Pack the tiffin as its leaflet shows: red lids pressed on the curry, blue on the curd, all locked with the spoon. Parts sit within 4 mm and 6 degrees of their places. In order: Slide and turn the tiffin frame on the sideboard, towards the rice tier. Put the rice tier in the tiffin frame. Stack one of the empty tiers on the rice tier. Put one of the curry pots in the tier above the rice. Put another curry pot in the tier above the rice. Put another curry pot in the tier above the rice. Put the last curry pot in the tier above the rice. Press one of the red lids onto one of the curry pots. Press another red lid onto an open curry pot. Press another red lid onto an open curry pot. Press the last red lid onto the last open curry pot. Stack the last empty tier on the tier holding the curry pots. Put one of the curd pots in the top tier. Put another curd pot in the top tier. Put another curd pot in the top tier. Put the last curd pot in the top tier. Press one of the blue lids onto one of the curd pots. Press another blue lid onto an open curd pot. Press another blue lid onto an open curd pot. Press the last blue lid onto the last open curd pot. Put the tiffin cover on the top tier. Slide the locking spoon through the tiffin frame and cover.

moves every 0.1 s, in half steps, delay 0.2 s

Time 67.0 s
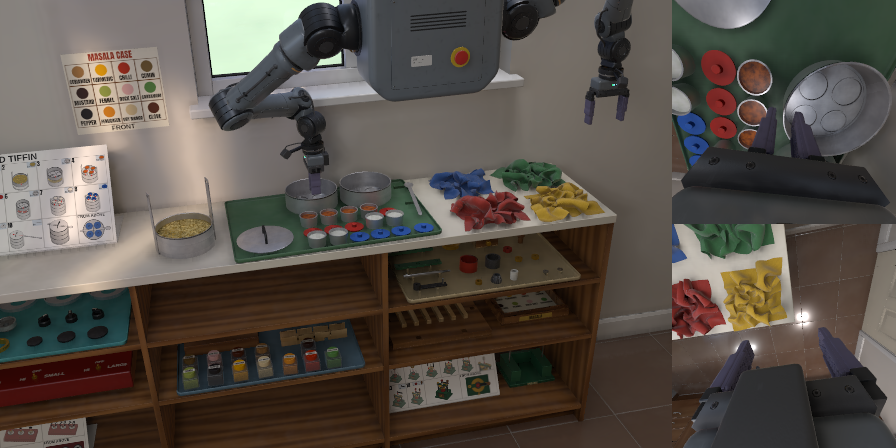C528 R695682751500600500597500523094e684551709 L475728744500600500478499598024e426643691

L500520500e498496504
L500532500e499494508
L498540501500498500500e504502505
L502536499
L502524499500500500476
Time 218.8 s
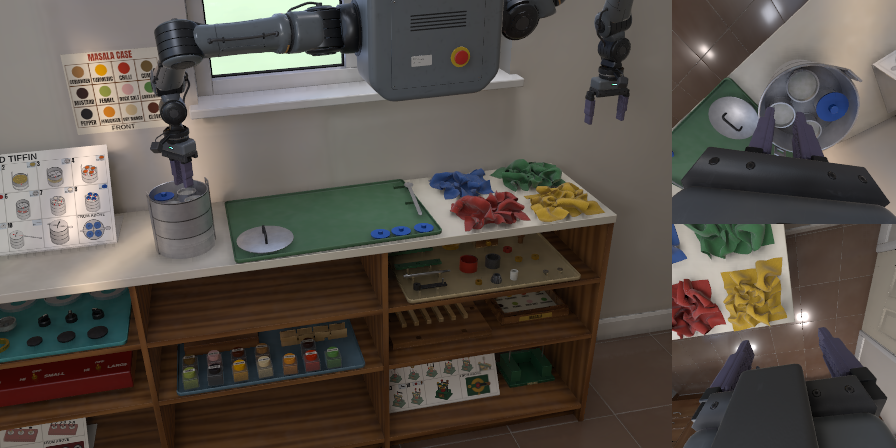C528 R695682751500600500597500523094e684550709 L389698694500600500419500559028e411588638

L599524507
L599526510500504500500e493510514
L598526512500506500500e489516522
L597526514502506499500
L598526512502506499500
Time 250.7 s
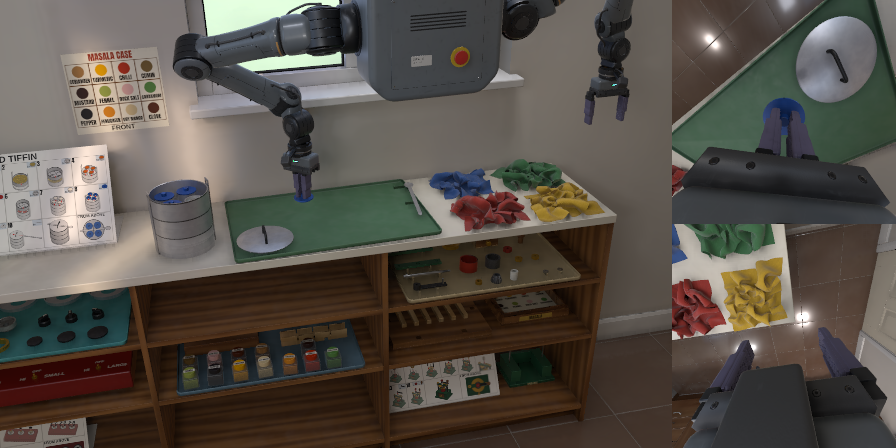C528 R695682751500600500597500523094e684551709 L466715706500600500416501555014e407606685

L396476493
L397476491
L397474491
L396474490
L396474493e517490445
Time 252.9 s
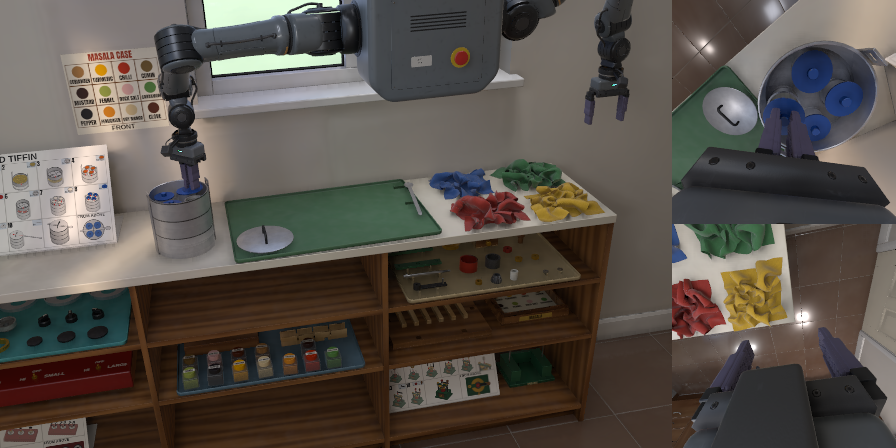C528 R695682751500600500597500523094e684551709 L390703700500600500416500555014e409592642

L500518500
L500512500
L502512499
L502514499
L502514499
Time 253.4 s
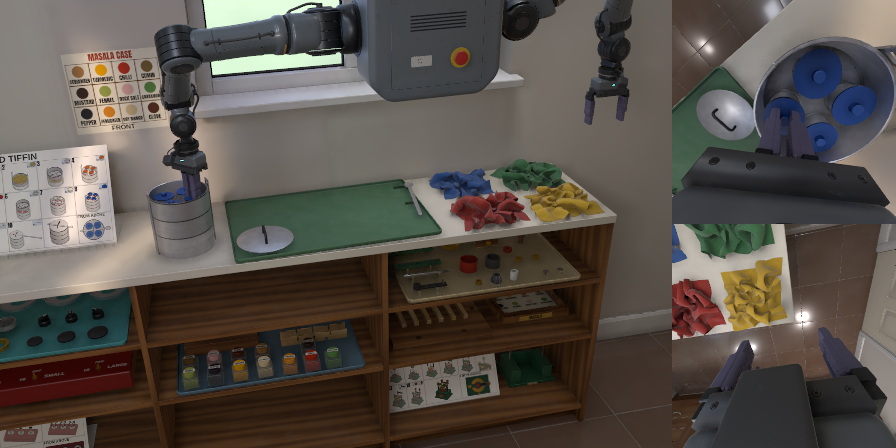C528 R695682751500600500597500523094e684551709 L391710700500600500416500555014e408593646

L503518500
L504520499
L506520498
hold
L502510499
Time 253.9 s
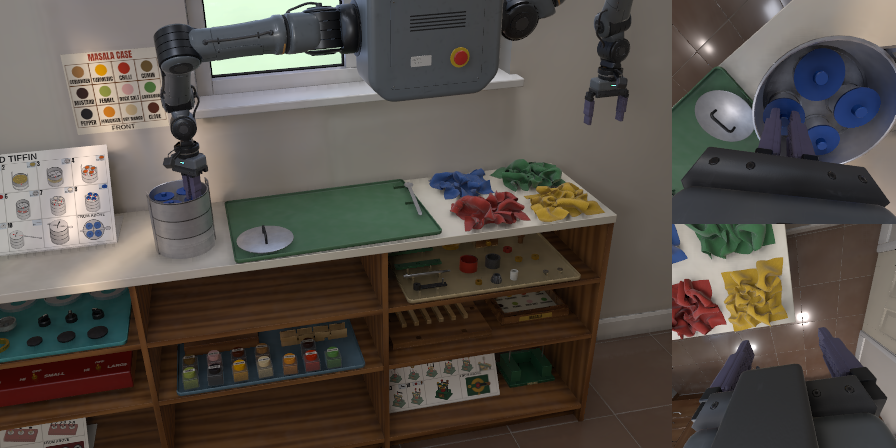C528 R694682751500600500597500523094e684551709 L391711700500600500416500555014e408593647

L500498500
L500488500
L500482500
hold
L498496501
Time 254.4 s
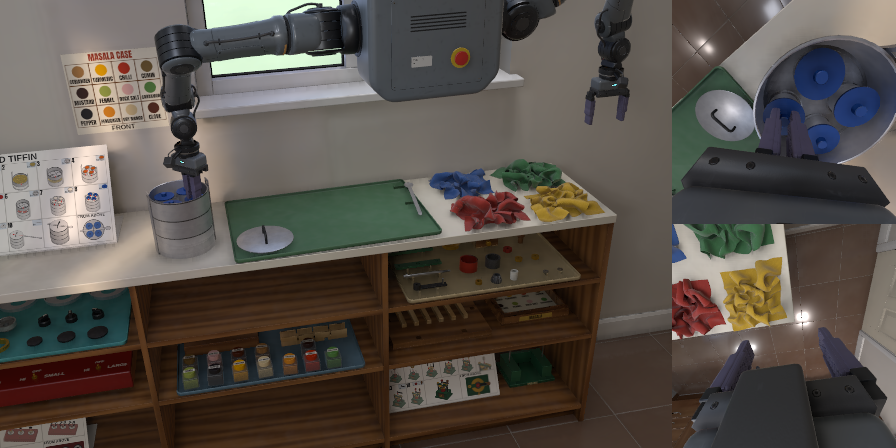C528 R695682751500600500597500523094e684551709 L391710700500600500416500555014e408593646

hold
hold
hold
L500508500
L500516500500500500514
L501512502
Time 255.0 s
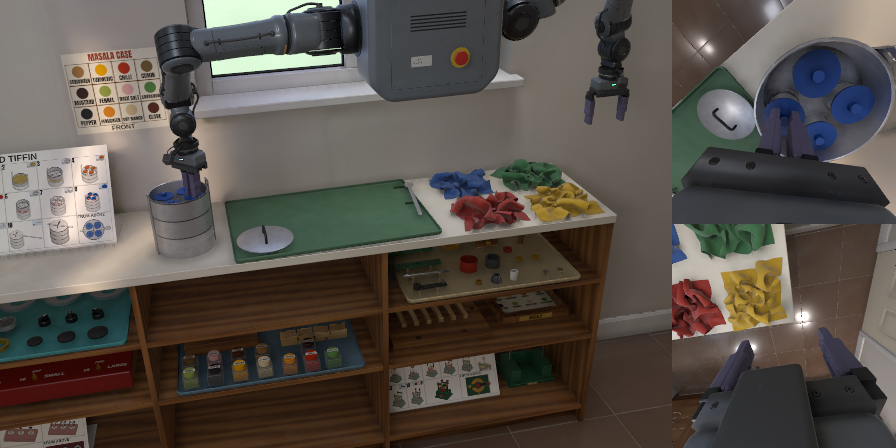C528 R695682751500600500597500523094e684551709 L390709700500600500416500555014e408593646

L501506502
hold
hold
hold
hold
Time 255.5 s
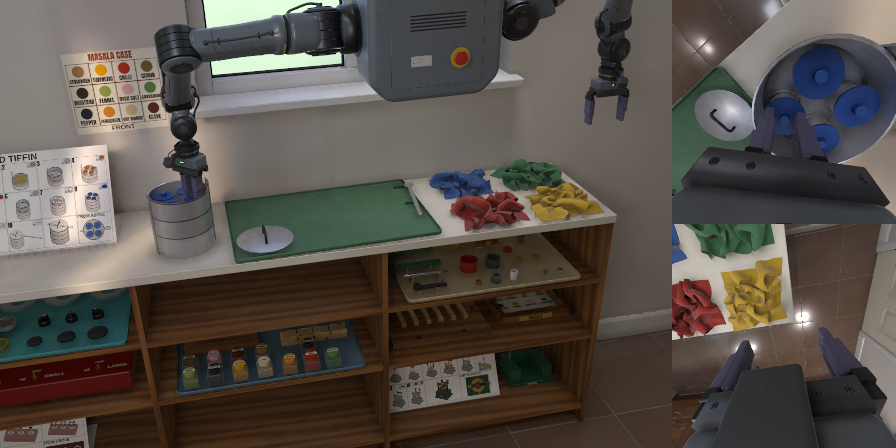C528 R695682751500600500597500523094e684551709 L391711701500600500416500555028e408593647

hold
L499490498
L499474498
Re502500499 L503454500e508500472
L510442502
L529454504500492500500
L552474504499482498503
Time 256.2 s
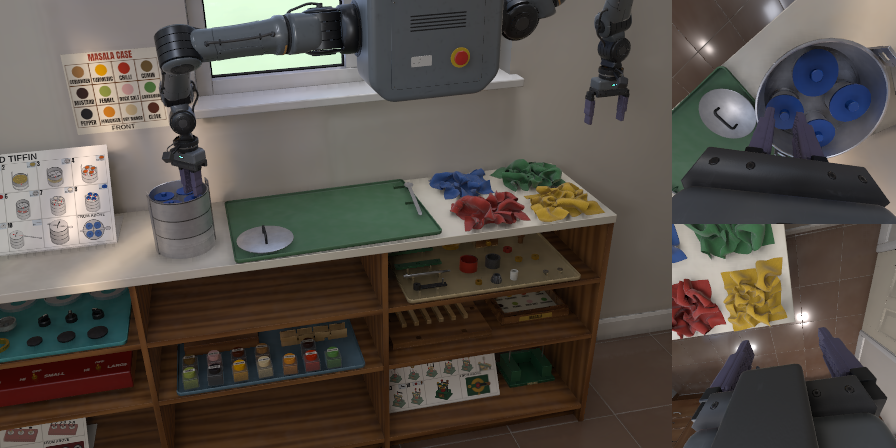C528 R694682751500600500597500523094e684551708 L391705700500600500416500555028e409592643

L576496507500474500500
L590516509500468500500
L590540506500464500500
L580558506500464500500
L573568507502464499500
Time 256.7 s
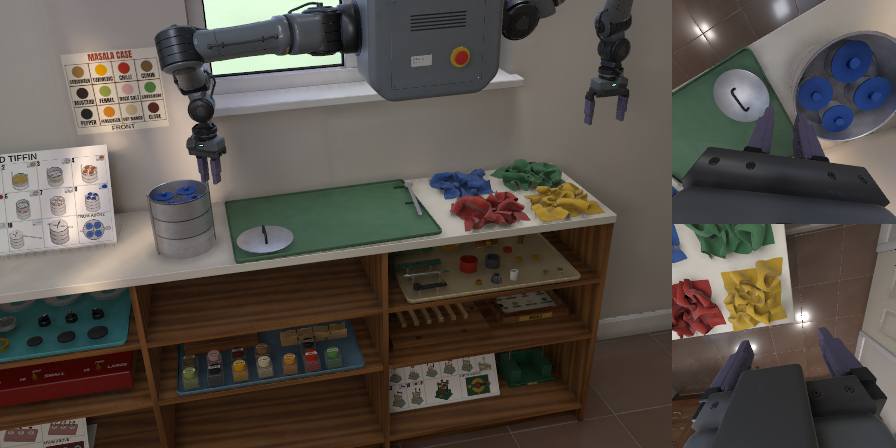C528 R695682751500600500597500523094e684551708 L407700702500600500407500538031e410592640

L570572507502464499500
L566574505500464500500
L563574505500464500500
L558570504502466499500
L547562503502472499500
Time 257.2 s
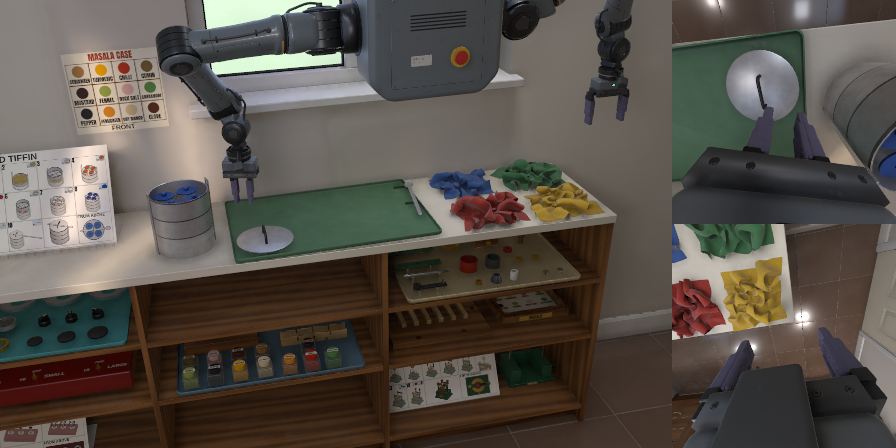C528 R695682751500600500597500523094e684551708 L427719704500600500400500504031e406596655

L528546503500480500500
L513528503500488500500
L503514500
hold
hold
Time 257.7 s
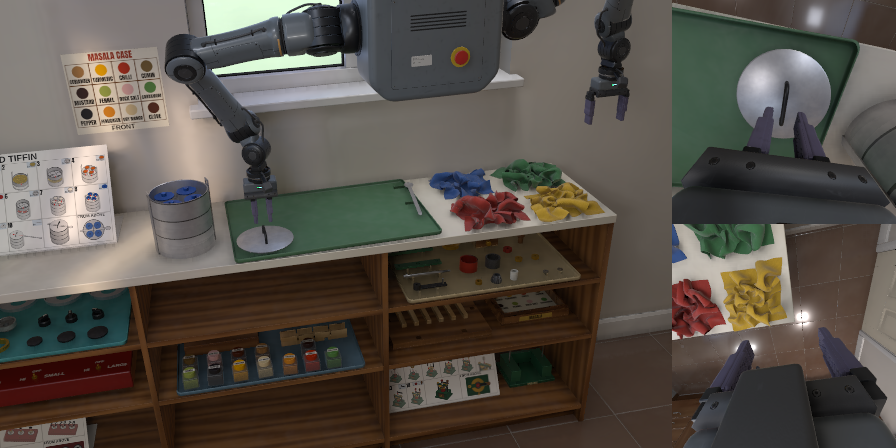C528 R695682751500600500597500523094e684551708 L438734704500600500402500480031e406604671

hold
L500506500
L500516500500498500500
L500528500500496500500
L500534500500496500500
L499530498
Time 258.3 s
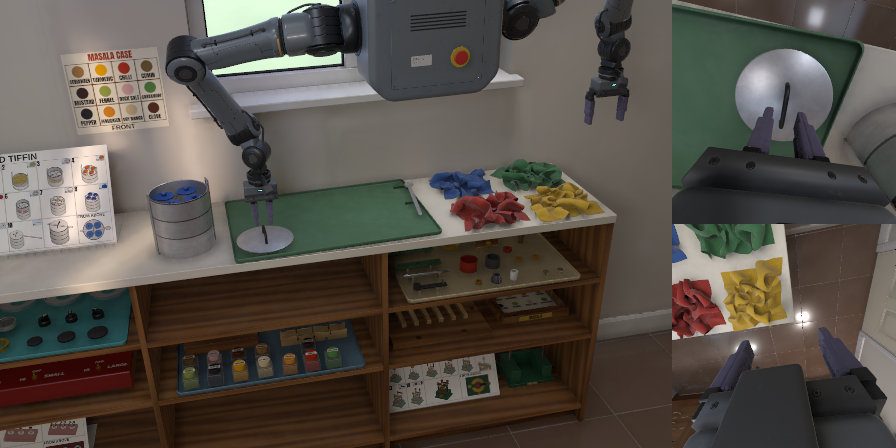C528 R695682751500600500597500523094e684551708 L438736704500600500402500480031e406605672

L500520500500498500469
L500510500
L500504500
L500502500
hold
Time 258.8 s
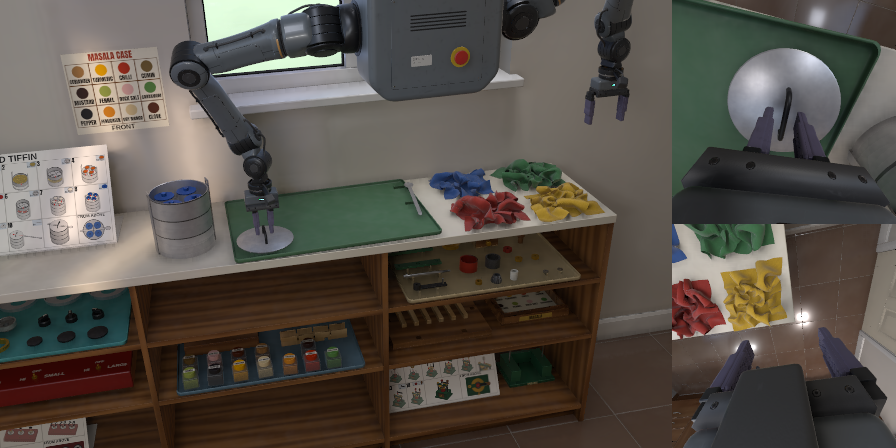C528 R695682751500600500597500523094e684551708 L438743704500600500403500477024e407609676

hold
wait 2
L500488500
L499472498
L493448495500498500500
L490426490500496500500
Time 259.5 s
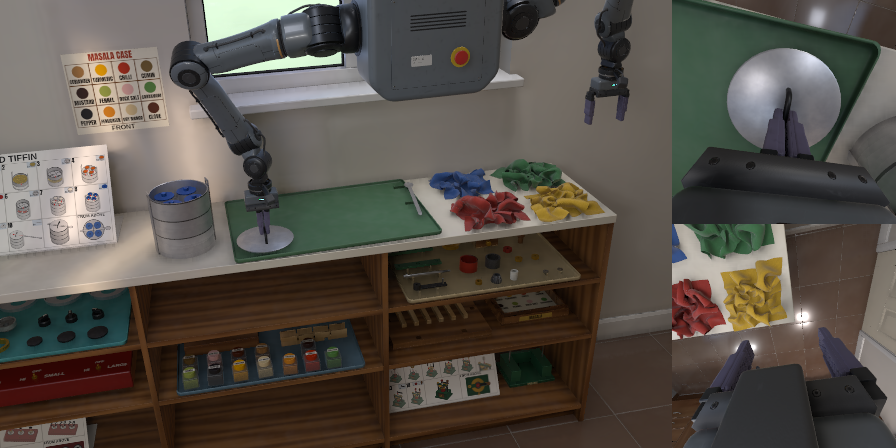C528 R695682751500600500597500523094e684551708 L438742704500600500403500477007e407609676

L479410484500492500500
L473404476500488500500
L467402473500486500500
L466402471500486500500
L465404470499486498500
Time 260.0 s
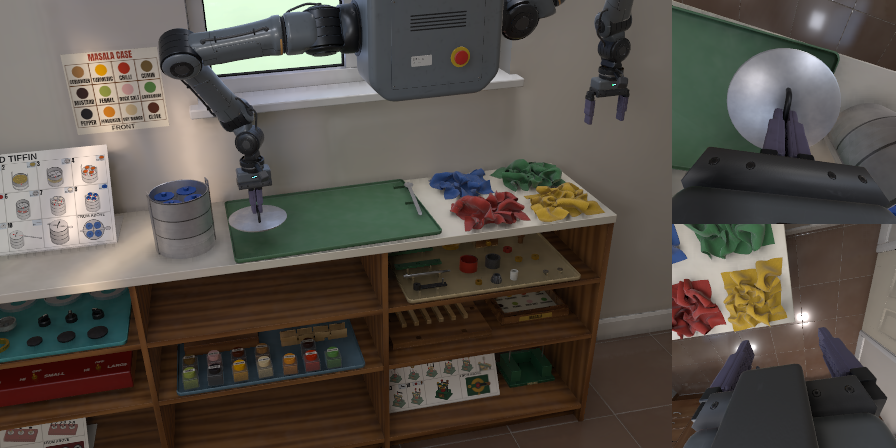C528 R695682751500600500597500523094e684551708 L434721701500600500404500471007e406597656

L461408468499488498500
L444424463500488500500e539476421
L428446456498486501500e538482433
L414476455500486500500e530488452
L406500458500486500500e518494472
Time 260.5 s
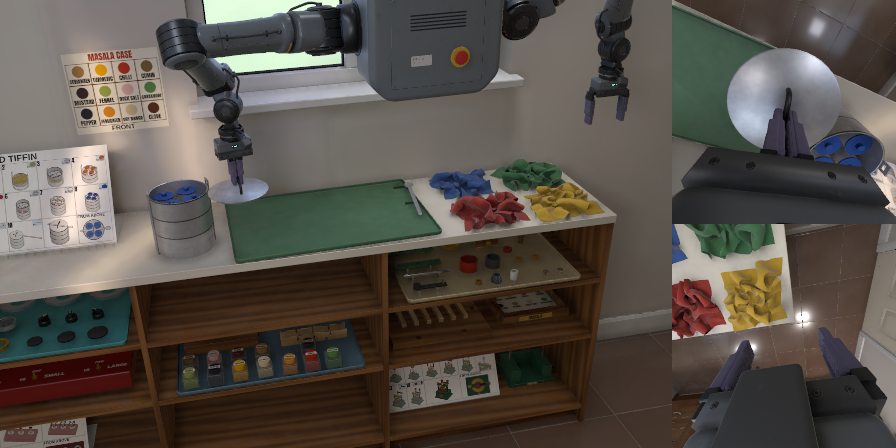C528 R695682751500600500597500523094e684551708 L422696692500600500408500460007e415586630

L399510477500488500500
L400514502498492501500
L413512530
L432510546501498502500
L455506540
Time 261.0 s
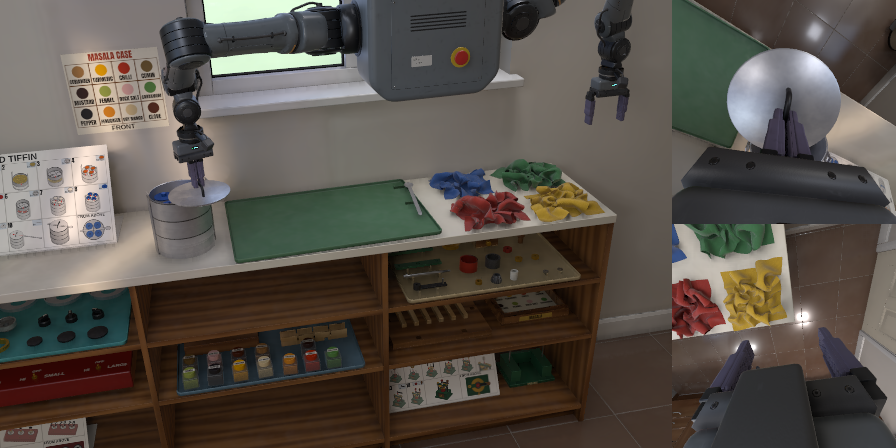C528 R695682751500600500597500523094e684551708 L396695684501600500414501449007e417585626

L475504526
L489502512
hold
hold
L495500507
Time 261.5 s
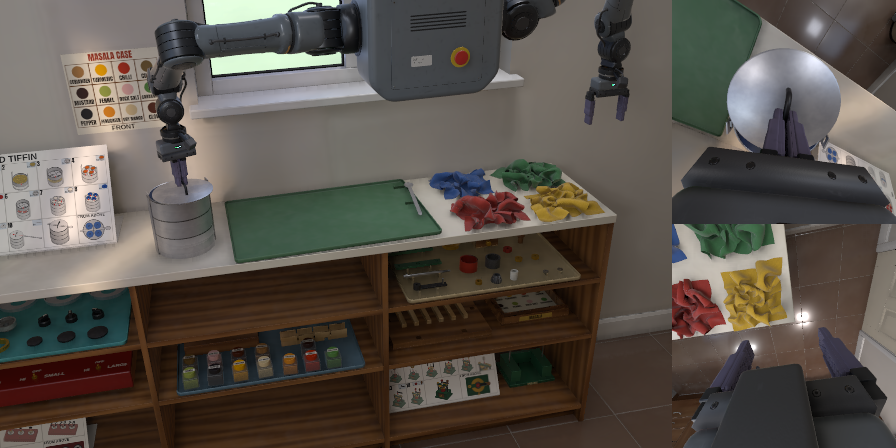C528 R695682751500600500597500523094e684551708 L385697693500600501414501449007e412588636

L490504516
L486506527498500501500
L483508532
L481506531
L483504527
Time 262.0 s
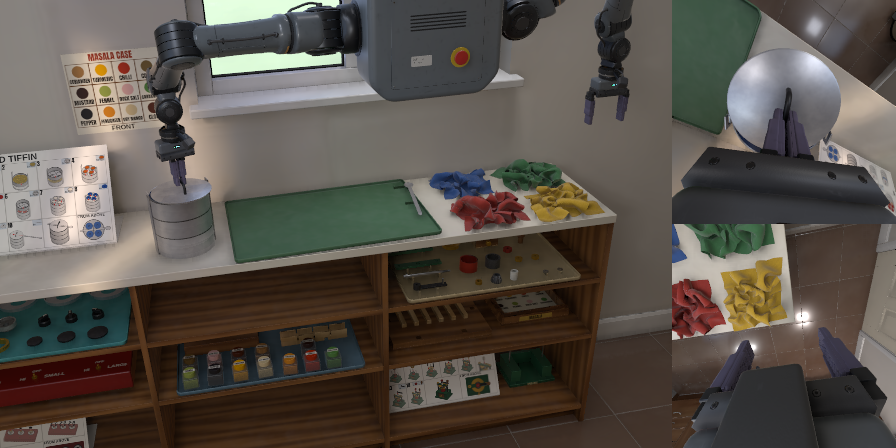C528 R695682751500600500597500523094e684551708 L383697696500600500414500449007e410589640

L488504520
L491506515
L495508507
L498510501500500500519
L500508500
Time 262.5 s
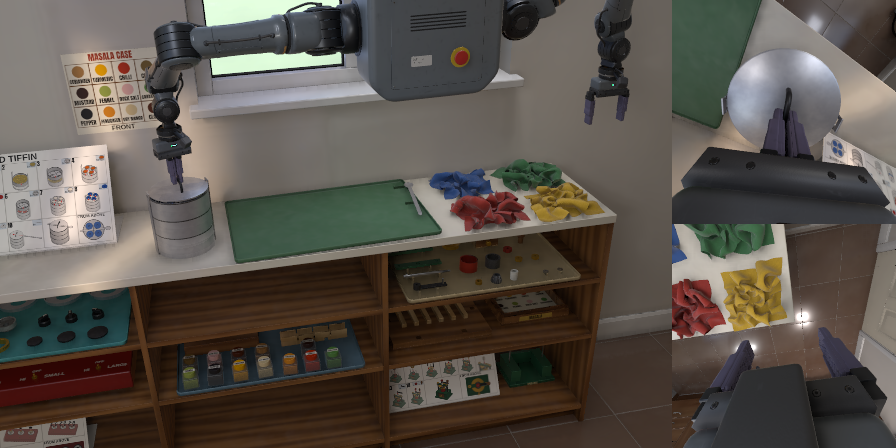C528 R695682751500600500597500523094e684551708 L379699703500600500414500449007e408591647

L500504500
hold
hold
hold
hold
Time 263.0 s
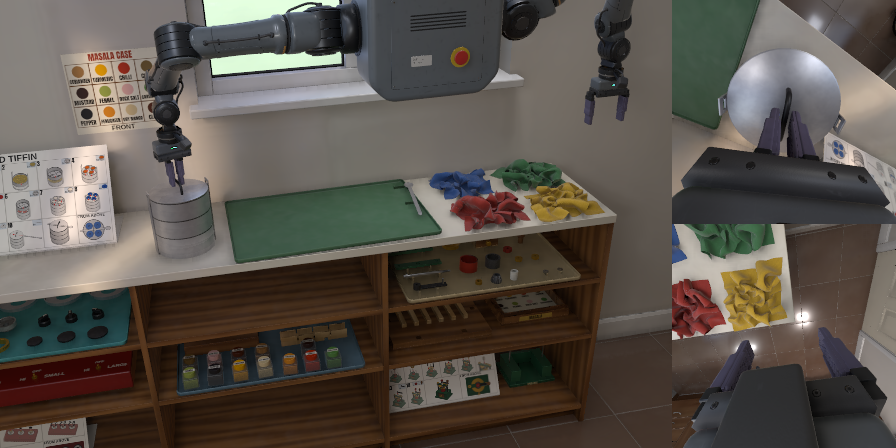C528 R695682751500600500597500523094e684551708 L379701703500600500414500449022e407591648

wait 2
L500488500
L501474502
L511466507
L527466514500502500500
L552486522500504500500
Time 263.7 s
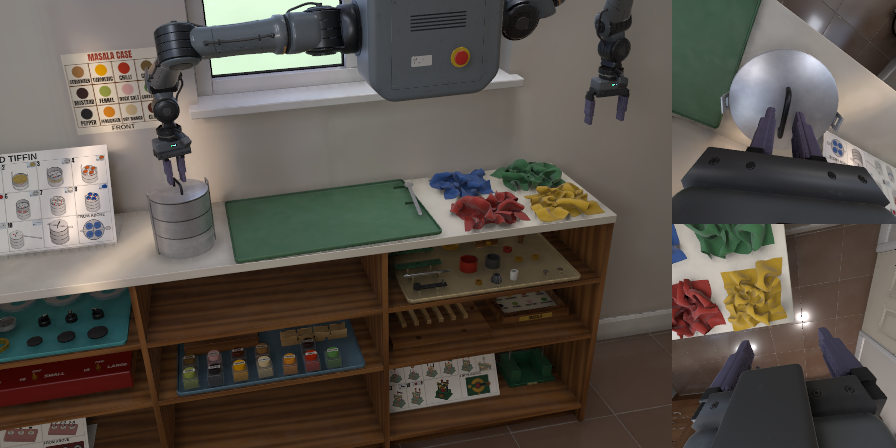C528 R695682751500600500597500523094e684551708 L379698703500600500414500449026e408591647

L572508531499506498500
L589522539499506498500
L594526542500506500500
L597526542500508500500
L597526542500508500500
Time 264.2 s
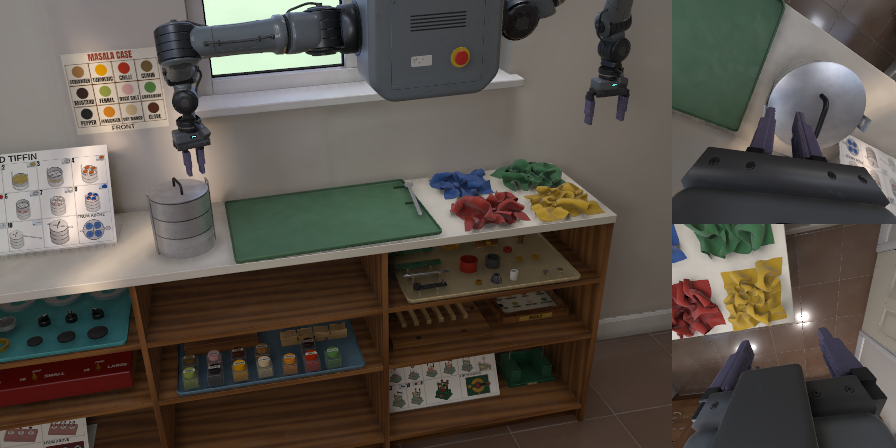C528 R695682751500600500597500523094e684551708 L395696710500600499412500452026e407591648

L597526542500508500500
L597526542500508500500
L597526542502506499500e494522572
L597526542502506499500
L595524543500508500500
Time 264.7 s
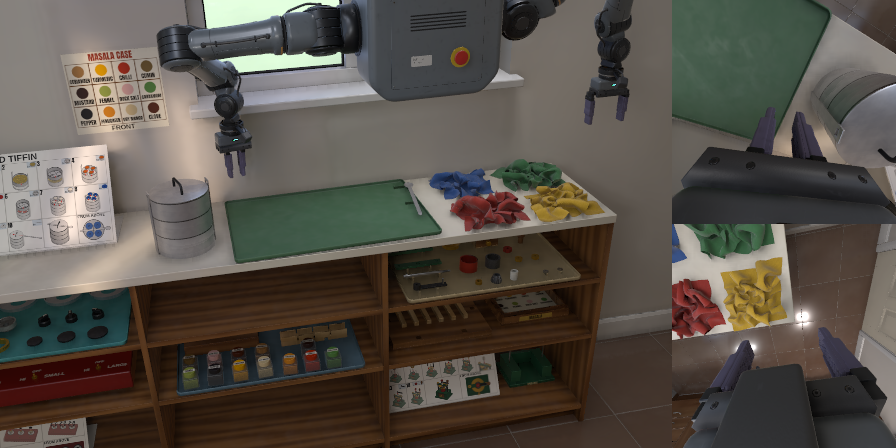C528 R695682751500600500597500523094e684551708 L422704722499600499409499459026e405596662

L595526541499508498500
L597526542502508499500
L597526542500508500500e523532597
L598526544500508500500e534532604
L596526545500506500500
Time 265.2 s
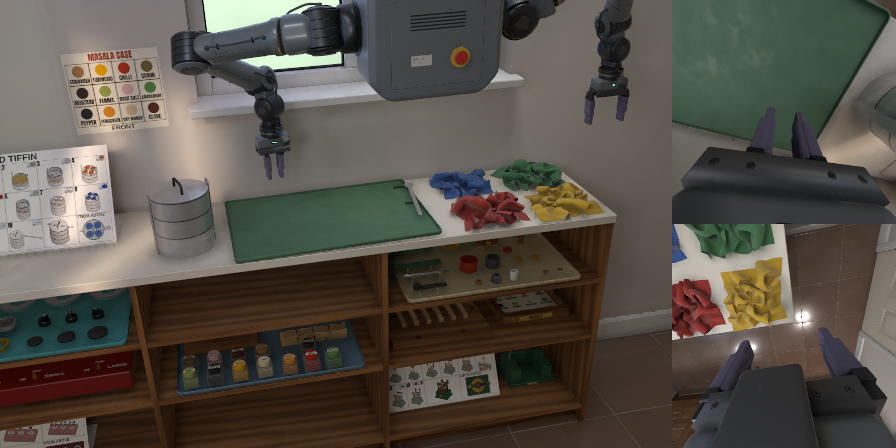C528 R695682751500600500597500523094e684551708 L449711733500600500406500465026e407604686

L595526541500506500500
L595524541500508500500
L595524543502508499500
L597526542502508499500e570532579
L597526542500508500500e576528577
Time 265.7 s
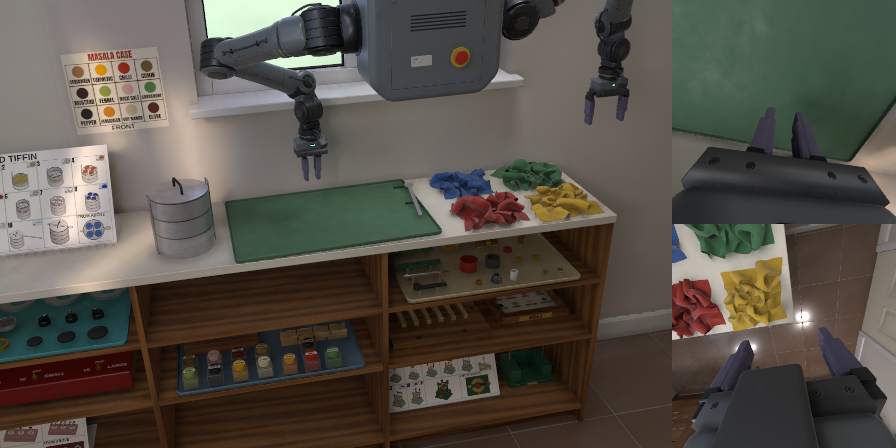C528 R695682751500600500597500523094e684551708 L476718745499600500404499472026e420615712

L595524543500506500500e581530568
L597526542500506500500e585530560
L597526542500508500500e587528553
L597526542502508499500e592526546
L597524542502508499500e595522541
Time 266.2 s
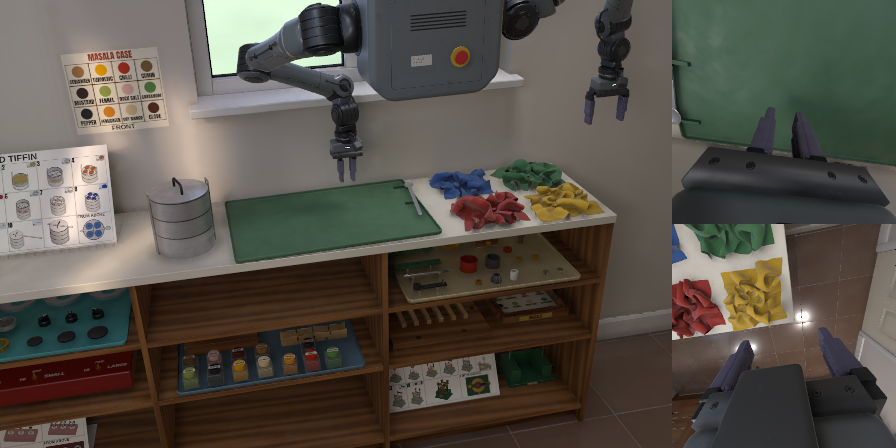C528 R694682751500600500597500523094e684551709 L503726757499600500402499478026e442624732

L597524542500508500500e600520534
L595524543500506500500e605518527
L593524548502506499500e609512522
L590524550502508499500
L582520549500508500500
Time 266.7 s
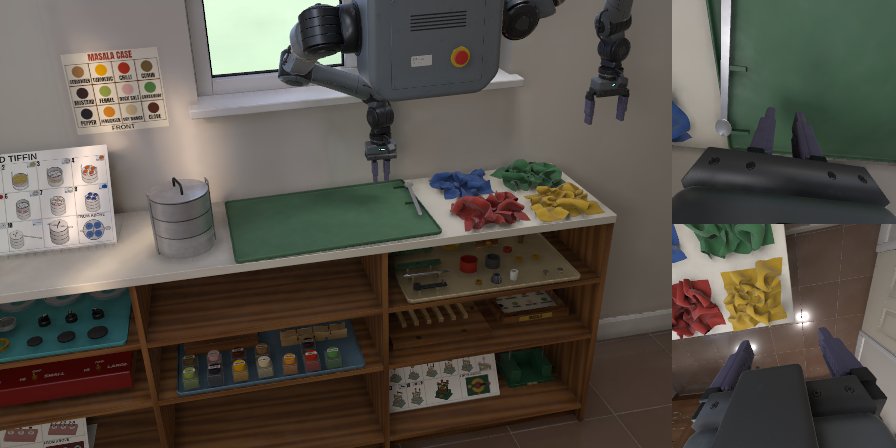C528 R695682751500600500597500523094e684551708 L530733769500600499401500485026e470630743

L571514545501506502500
L549510535
L498500504500500500500
hold
hold
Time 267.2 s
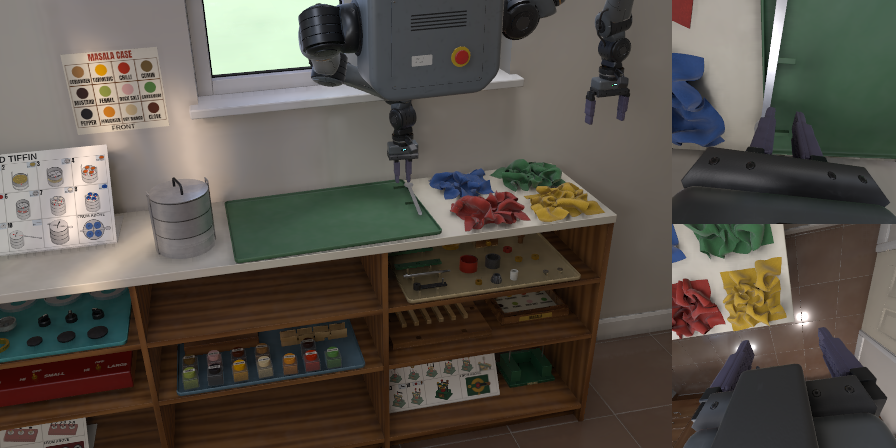C528 R695682751500600500597500523094e684551708 L545737777500600499401500490026e490632745

hold
hold
L503504510514502501500
L510508518528502503500
L521512516525502502500
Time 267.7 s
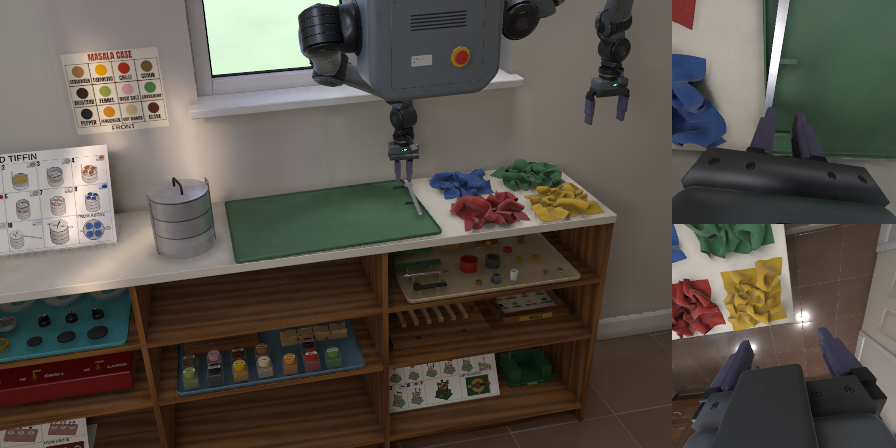C528 R695682751500600500597500523094e684551708 L546737777500600499400500490026e491632745

L528516518517500502500
L525512518510500500500
L515508511
hold
hold
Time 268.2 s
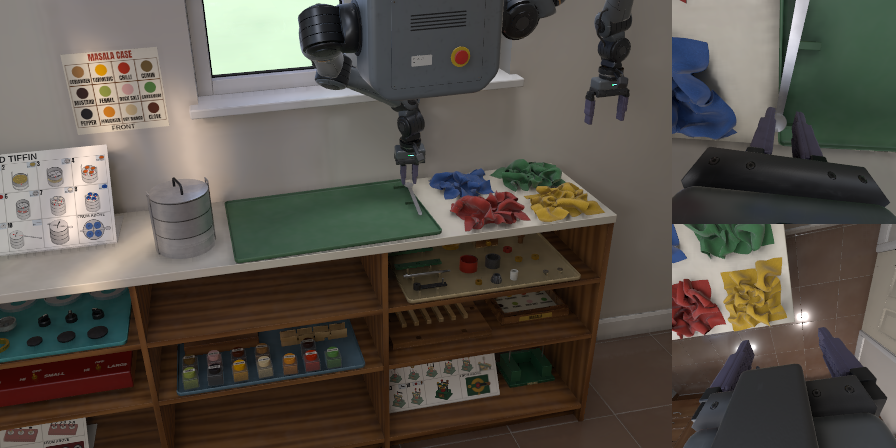C528 R695682751500600500597500523094e684551709 L551740782499599517400500491026e494634743

hold
hold
L502506499
L502514499
L503526497500500503500e516520484
L502532499
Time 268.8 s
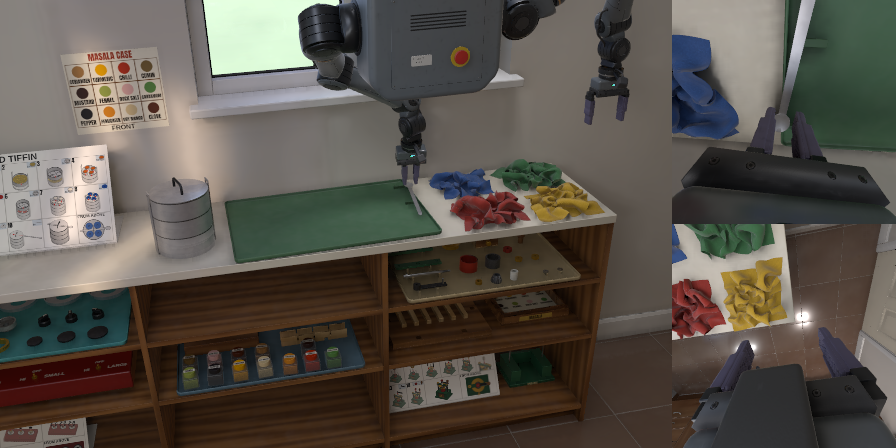C528 R695682751500600500597500523094e684551709 L552741783499598518400500491026e495634743

L503526497500500500500
L500516500500500500474
L500510500
L500506500
hold
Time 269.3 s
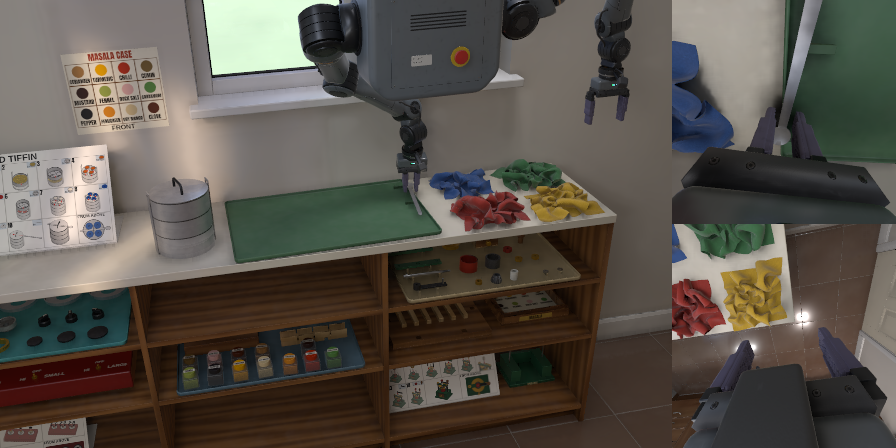C528 R695682751500600500597500523094e684551709 L552748782498598517400499491026e499638740

L500500500
hold
hold
hold
hold
L500488500
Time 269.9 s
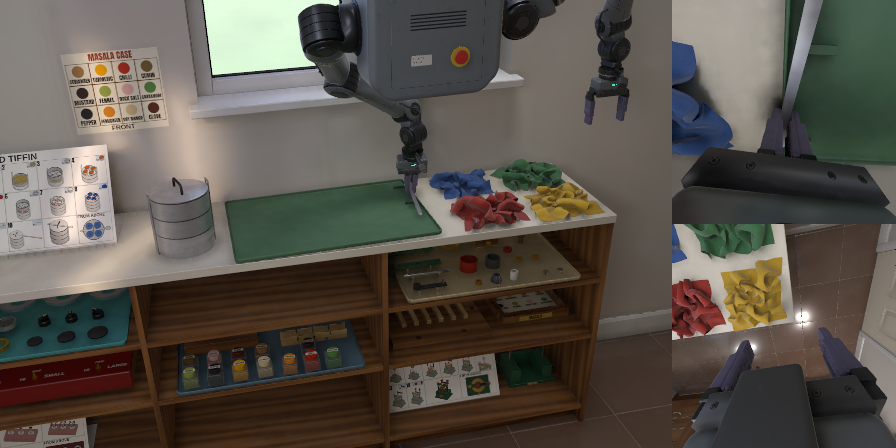C528 R695682751500600500597500523094e684551709 L552748782498598517400499491011e499639739

L502474499
L497458497
L489446493500502500500
L467450485500510500500
L444462479500518500500e416474514
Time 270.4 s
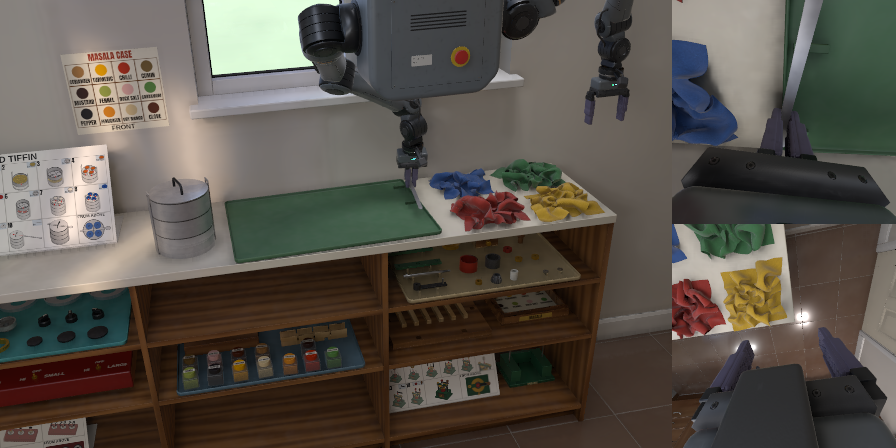C528 R695682751500600500597500523094e684551709 L552741782498598518400499492011e496637741

L425470471499526498500e400470507
L414470465497530500500e392468498
L411470464498530501500e394466491
L411472464500530500500e399464484
L410472463500530500500e400460476
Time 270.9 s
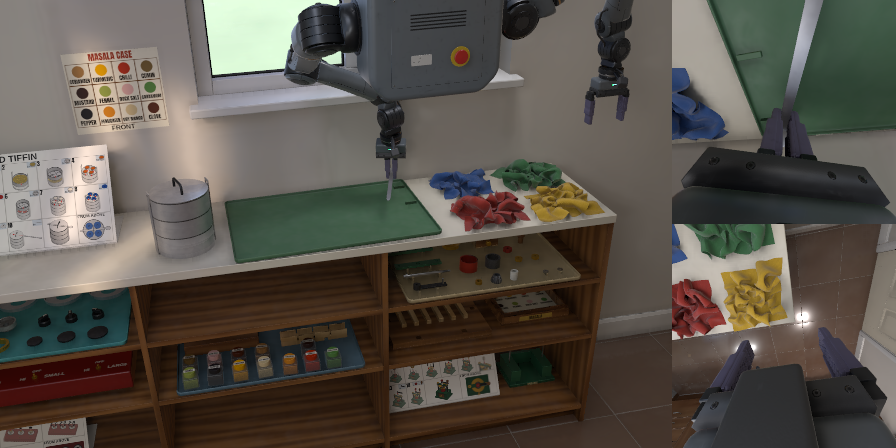C528 R694682751500600500597500523094e684551709 L534731774502598518401500513011e471629744

L411472464498530501500e405460469
L411472464497530500500e407458462
L411472464499532498500e408456454
L411472464500532500500e414456449
L411472464500530500500e422456443
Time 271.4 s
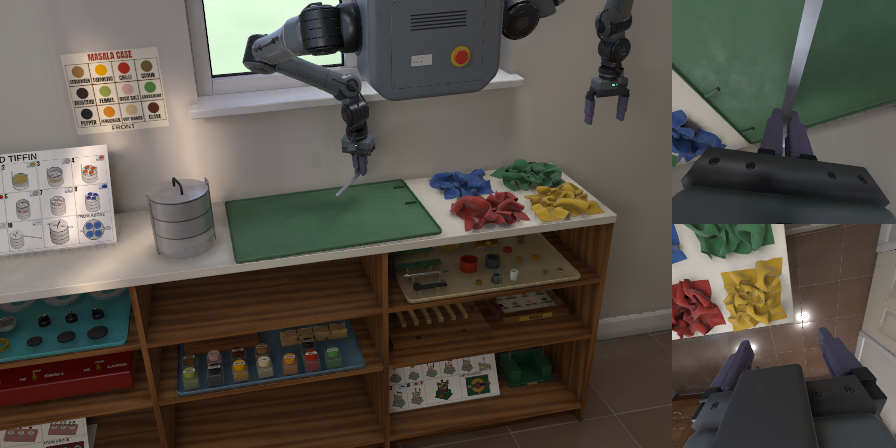C528 R695682751500600500597500523094e684551709 L509723765507598516409500542011e444618736

L411472464500530500500
L411470464500530500500
L410470463498530501500
L410472463498530501500
L411472464500530500500e451462416
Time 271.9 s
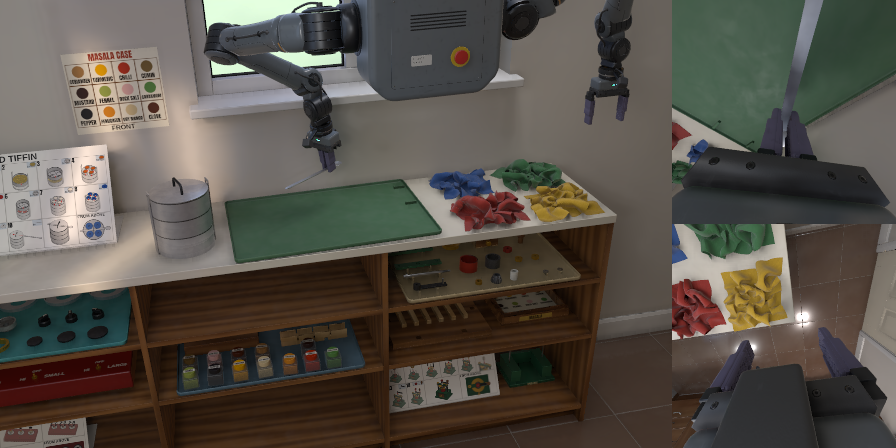C528 R694682751500600500597500523094e684551708 L484714755512598514425499566011e421606719

L410474466500530500500e459464415
L408478467500528500500e466468414
L408484470498522501500e473486414
L413490476498514501500e481500420
L425496481e488498438
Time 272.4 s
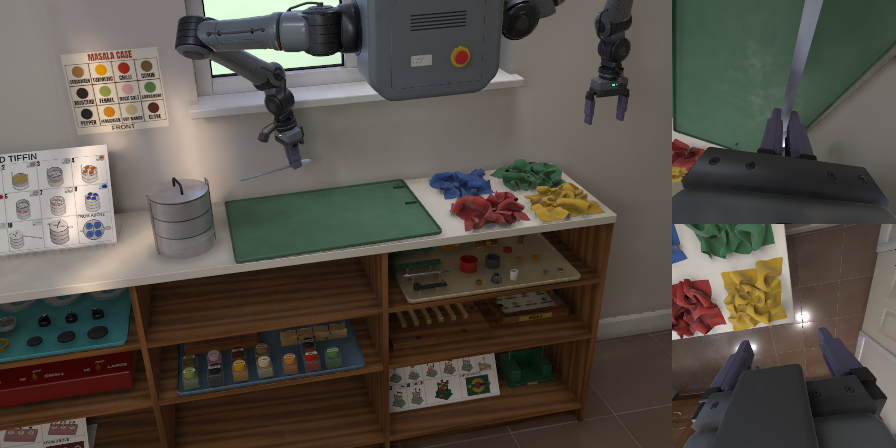C528 R695682751500600500597500523094e684551708 L459707745515598510446499584011e408596695

L447500489e495498465
L468500495e496496480
L486500499
hold
hold
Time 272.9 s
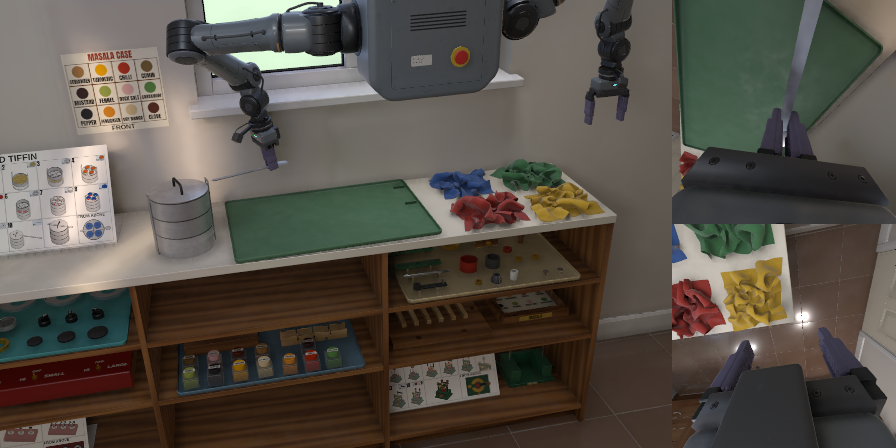C528 R695682751500600500597500523094e684551709 L443706741515598509450500586011e405596680

hold
L492500494
L483500488
L475502485
L470500483
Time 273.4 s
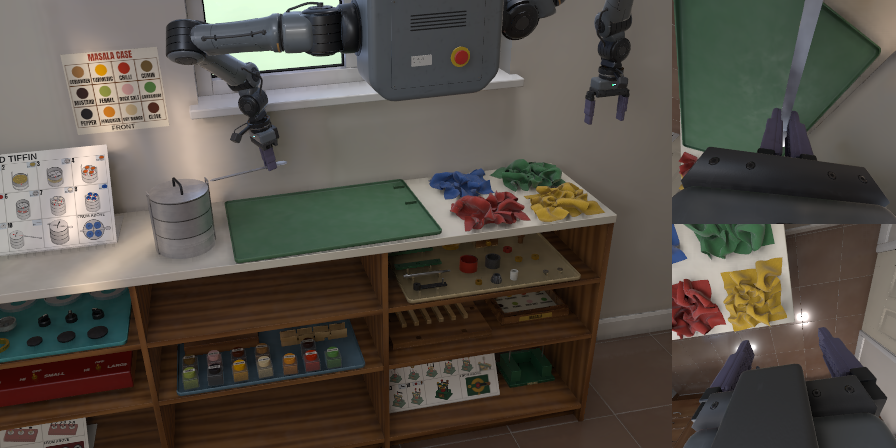C528 R695682751500600500597500523094e684551708 L442706741515598509450500587011e405596680

L458500475
L445500468
L435500462
L433500459
L430500459
